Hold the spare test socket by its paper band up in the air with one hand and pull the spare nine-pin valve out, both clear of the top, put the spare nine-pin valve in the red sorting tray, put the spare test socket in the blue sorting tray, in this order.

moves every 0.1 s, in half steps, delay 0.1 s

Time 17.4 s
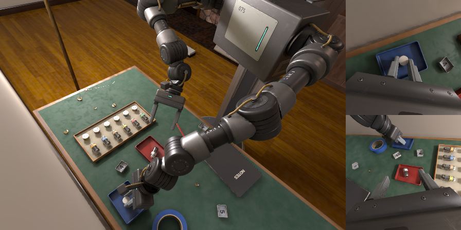C550 R504650359475564427405500532078e485579457 L478677298451587491481500598024e565592329

hold
hold
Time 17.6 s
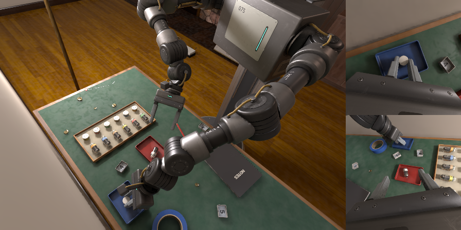C550 R504650359475564427405500532078e485579457 L478678298451587491481500598028e565593329

L500500500
hold
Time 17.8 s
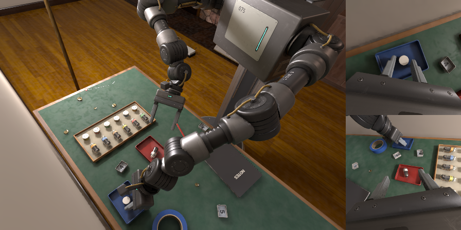C550 R504650359475564427405500532078e485579457 L478678298451587491481500598040e565593329

hold
L506478500
L511454503500500500517
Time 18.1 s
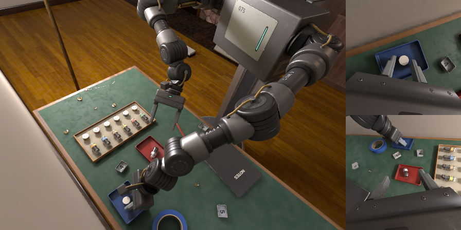C550 R504650359475564427405500532078e485579457 L478678298451587491481500598040e565593329

L520424502
L525410506500500500539
